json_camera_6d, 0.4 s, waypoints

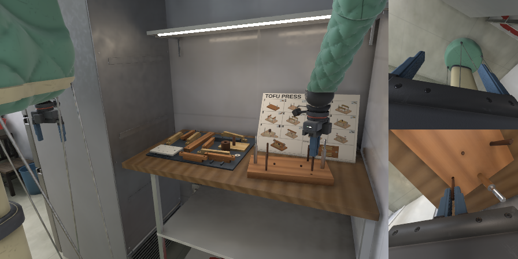R 427 81 879, 5 96 28, 74 -23 64, 7. L -604 38 1042, 5 96 28, 96 3 -27, 110. Base. Camera 1265, -5 -96 -28
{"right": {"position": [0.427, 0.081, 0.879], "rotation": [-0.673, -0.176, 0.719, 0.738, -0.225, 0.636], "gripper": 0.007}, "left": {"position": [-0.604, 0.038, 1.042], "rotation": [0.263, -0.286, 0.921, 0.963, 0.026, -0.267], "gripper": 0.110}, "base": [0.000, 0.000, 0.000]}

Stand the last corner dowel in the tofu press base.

{"right": {"position": [0.428, 0.090, 0.882], "rotation": [-0.672, -0.175, 0.719, 0.738, -0.226, 0.635], "gripper": 0.000}, "left": {"position": [-0.604, 0.038, 1.042], "rotation": [0.263, -0.288, 0.921, 0.963, 0.025, -0.267], "gripper": 0.110}, "base": [0.000, 0.000, 0.000]}
